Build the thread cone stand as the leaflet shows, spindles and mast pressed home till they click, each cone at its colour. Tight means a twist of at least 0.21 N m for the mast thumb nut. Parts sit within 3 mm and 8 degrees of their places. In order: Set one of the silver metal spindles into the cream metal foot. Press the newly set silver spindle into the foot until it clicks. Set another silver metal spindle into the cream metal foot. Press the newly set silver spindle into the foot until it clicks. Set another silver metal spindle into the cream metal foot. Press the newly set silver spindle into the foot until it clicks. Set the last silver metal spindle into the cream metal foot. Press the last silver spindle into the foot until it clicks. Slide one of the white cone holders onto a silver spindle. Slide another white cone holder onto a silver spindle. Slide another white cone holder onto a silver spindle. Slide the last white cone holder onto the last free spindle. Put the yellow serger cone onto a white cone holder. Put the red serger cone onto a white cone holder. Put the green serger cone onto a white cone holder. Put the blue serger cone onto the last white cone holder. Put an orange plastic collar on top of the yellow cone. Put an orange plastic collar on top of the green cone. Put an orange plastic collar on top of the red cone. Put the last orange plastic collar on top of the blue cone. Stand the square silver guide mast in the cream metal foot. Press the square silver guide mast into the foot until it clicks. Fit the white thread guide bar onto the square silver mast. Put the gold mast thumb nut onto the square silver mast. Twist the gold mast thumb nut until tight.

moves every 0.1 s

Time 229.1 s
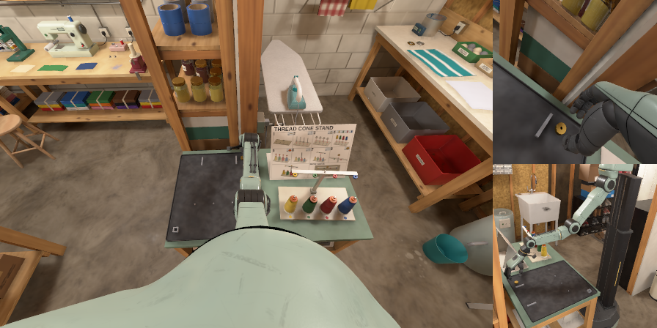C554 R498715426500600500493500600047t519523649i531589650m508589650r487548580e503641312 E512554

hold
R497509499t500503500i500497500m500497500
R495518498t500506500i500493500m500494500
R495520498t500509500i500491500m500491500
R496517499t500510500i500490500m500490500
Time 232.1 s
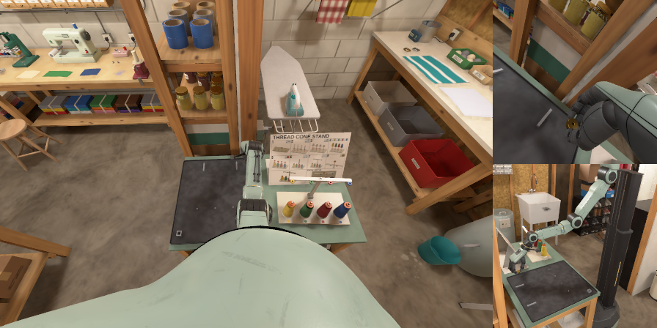C554 R500722419500600500487500599020t519536648i531575650m508575649r486551567e505645306 E512554

R524480472499491500500
R529477469499489500500
R533475468499488500500
R535474468499487500500
R536474469499486501500
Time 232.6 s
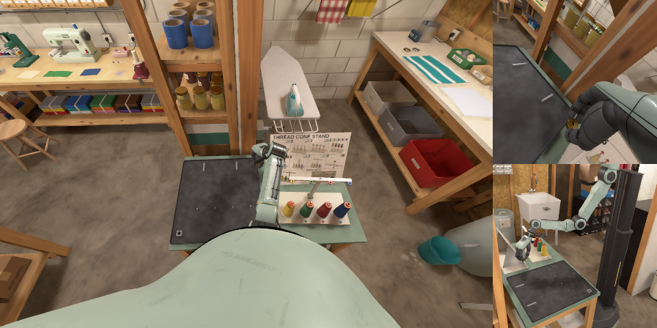C554 R518708401501600501465499594020t519536648i531575650m508575649r486551567e512654291 E512554

R537474470499486501500
R538474472499485500500
R539474474498485500500
R540474475498485500500
R542474476499485500500
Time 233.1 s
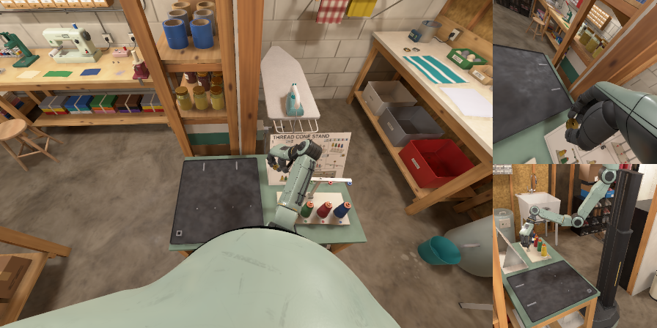C554 R539694385500600501440499580020t519536648i531575650m508575649r486551567e522654288 E512554

R543475478499485500500
R545475479498485500500
R546476481498485500500
R546478483499485500500
R548481484499486500500
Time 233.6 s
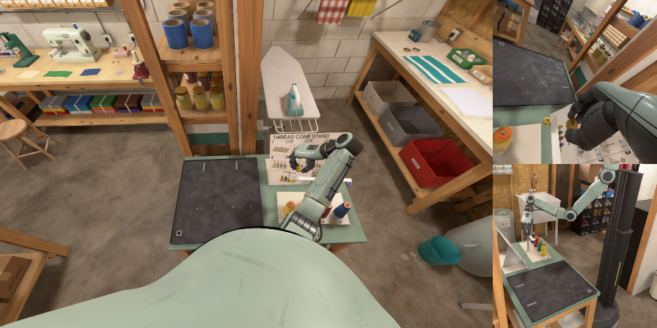C554 R563681374500600501420500560020t519536648i531575650m508575649r486551567e538646293 E512554

R550483485499487500500
R549490487499488500500
R546501490499489500500
R536511493499492499500
R520519496500496499500
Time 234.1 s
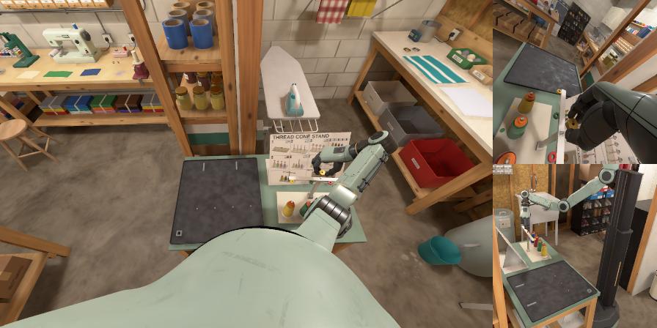C554 R585680369499600500411500545020t519536648i531575650m508575649r486551567e555631299 E512554

R507517498500498499500
R501508499
hold
hold
hold
